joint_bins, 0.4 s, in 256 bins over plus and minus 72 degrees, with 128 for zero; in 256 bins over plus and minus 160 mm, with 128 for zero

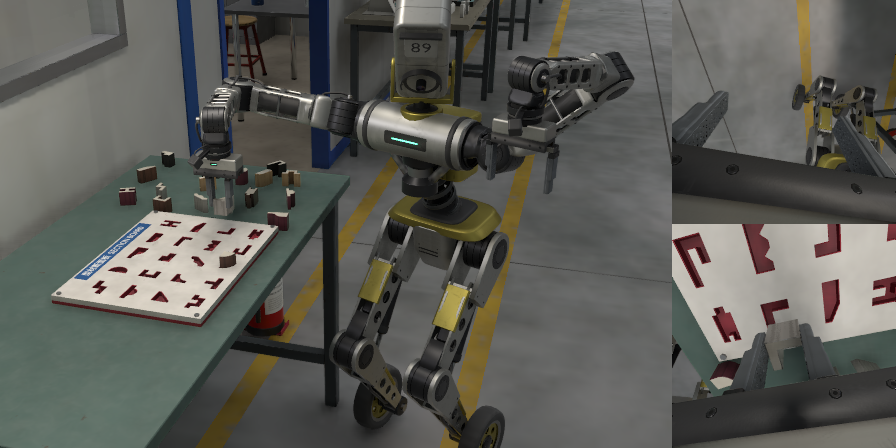R joints 112 69 -104 107 99 -95 16, 406 -337 97, -1 0 -100, 36 -93 0, 33. L joints 13 134 6 102 137 -98 13, 303 385 294, 0 0 -100, 0 -100 0, 110. Torso joints 286. Base. Camera 1714 1011 907, -72 -55 -42, -60 80 -1

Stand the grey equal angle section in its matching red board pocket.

121 125 126 129 124 136 131 0 128 128 128 128 128 128 128 255 128 128 128 128
